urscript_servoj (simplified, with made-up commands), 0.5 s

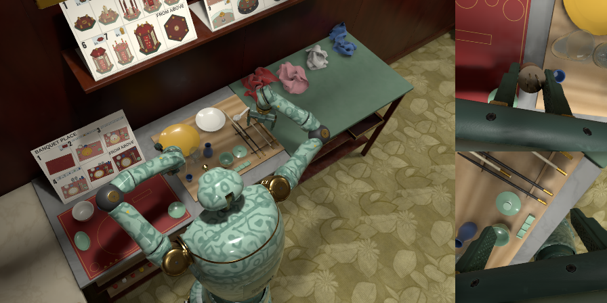R joints 136 80 -91 112 -136 151 -158, 413 -416 233, 1 0 -100, -76 -66 -1, 99. L joints 142 19 -107 114 125 -85 110, 484 33 187, 34 -3 -94, -9 -100 0, 31. Torso joints 195. Base. Camera -295 358 1627, 41 -34 -84, -60 -80 3
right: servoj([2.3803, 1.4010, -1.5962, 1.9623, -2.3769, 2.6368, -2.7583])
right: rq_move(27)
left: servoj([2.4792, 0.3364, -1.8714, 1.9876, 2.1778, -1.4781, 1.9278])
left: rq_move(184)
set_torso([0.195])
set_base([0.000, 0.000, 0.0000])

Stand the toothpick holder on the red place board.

right: servoj([2.3811, 1.4004, -1.5966, 1.9630, -2.3784, 2.6379, -2.7582])
left: servoj([2.4976, 0.7552, -1.9513, 2.2377, 2.1028, -1.5204, 1.7885])
left: rq_move(212)
